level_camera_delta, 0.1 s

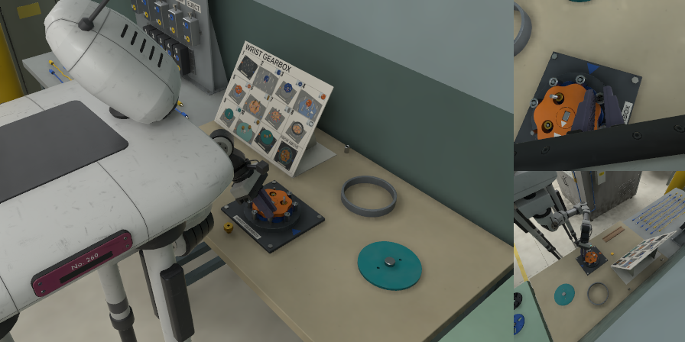R 20 924 1012, 54 81 -21, -37 0 -93, 14. Base. Camera 998, -1 62 79, 100 2 0

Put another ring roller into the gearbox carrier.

R500508500500500500486 B500500500
